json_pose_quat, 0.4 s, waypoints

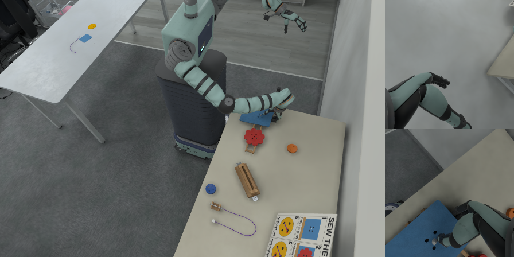R 495 -142 26, -71 -2 -71, 71 1 -71, 28, tips 13 18 104, 18 60 105, 4 59 105. L 499 239 300, 41 -9 -91, -89 19 -42, 81, tips 13 10 103, 18 -89 104, 3 -90 105. Base. Camera 549 -959 1149, -31 45 -84, 91 40 -12
{"right": {"position": [0.495, -0.142, 0.026], "rotation": [0.266, -0.646, -0.660, 0.274], "gripper": 0.028, "thumb": [0.013, 0.018, 0.104], "index": [0.018, 0.060, 0.105], "middle": [0.004, 0.059, 0.105]}, "left": {"position": [0.499, 0.239, 0.300], "rotation": [0.134, -0.613, 0.760, -0.170], "gripper": 0.081, "thumb": [0.013, 0.010, 0.103], "index": [0.018, -0.089, 0.104], "middle": [0.003, -0.090, 0.105]}, "base": [0.000, 0.000, 0.000]}

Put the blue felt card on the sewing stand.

{"right": {"position": [0.501, -0.142, 0.020], "rotation": [0.267, -0.649, -0.658, 0.272], "gripper": 0.009, "thumb": [0.013, 0.030, 0.105], "index": [0.018, 0.052, 0.105], "middle": [0.004, 0.052, 0.105]}, "left": {"rotation": [0.133, -0.613, 0.760, -0.171], "middle": [0.003, -0.089, 0.105]}, "base": [-0.001, 0.000, 0.001]}
